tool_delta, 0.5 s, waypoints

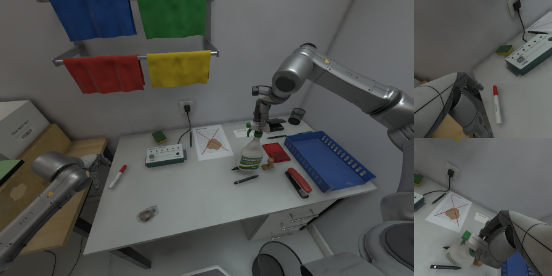R 209 373 475, 0 98 -18, 4 18 98, 19, tips 16 33 134, 25 68 136, 6 69 135, -11 69 131. L -458 573 379, 0 100 0, 20 0 -98, 104, tips 9 10 133, 25 -112 135, 6 -113 135, -11 -113 131. Base. Head -11 43. Camera 1413, 0 68 73, 100 0 0

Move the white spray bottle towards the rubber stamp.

R493588482499500500485t501526490i497482494m500491496r500497499 L499500500500500500500 B500500500
